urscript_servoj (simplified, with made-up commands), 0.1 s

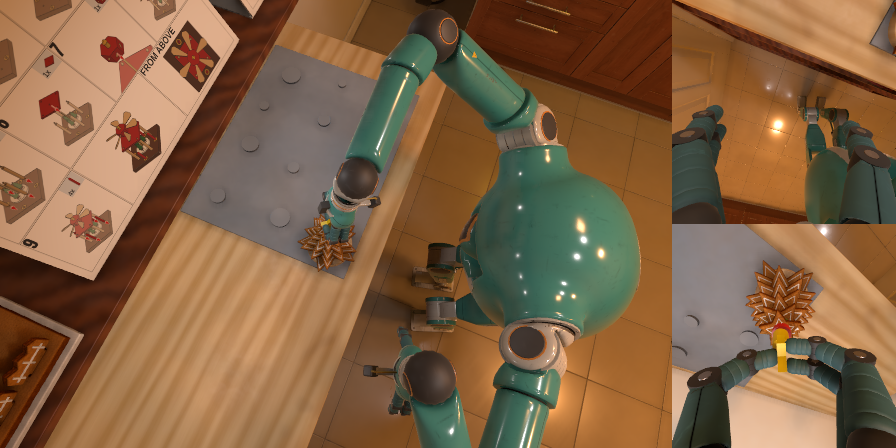R joints 149 47 -102 98 115 -70 -34, 497 1 201, 20 7 -98, -33 94 0, 4, tips 0 -13 130, 12 9 131, -12 8 131. L joints 79 93 -11 130 -57 114 -22, 325 296 229, 1 1 -100, 0 -100 -1, 126, tips 0 75 145, 12 -74 147, -12 -74 147. Torso joints 396. Base. Camera 468 273 1058, 1 -31 -95, -100 -10 2
right: servoj([2.6056, 0.8245, -1.7797, 1.7168, 2.0052, -1.2264, -0.5884])
right: rq_move(246)
right: set_thumb([0.000, -0.013, 0.130])
right: set_index([0.012, 0.009, 0.131])
right: set_middle([-0.012, 0.008, 0.131])
left: servoj([1.3839, 1.6256, -0.1990, 2.2659, -1.0008, 1.9971, -0.3808])
left: rq_move(0)
left: set_thumb([0.000, 0.075, 0.145])
left: set_index([0.012, -0.074, 0.147])
left: set_middle([-0.012, -0.074, 0.147])
set_torso([0.396])
set_base([0.000, 0.000, 0.0000])

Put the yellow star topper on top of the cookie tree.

right: servoj([2.6112, 0.8266, -1.7722, 1.7086, 2.0128, -1.2397, -0.5948])
right: rq_move(238)
right: set_thumb([0.000, -0.016, 0.130])
right: set_index([0.012, 0.012, 0.131])
right: set_middle([-0.012, 0.011, 0.131])
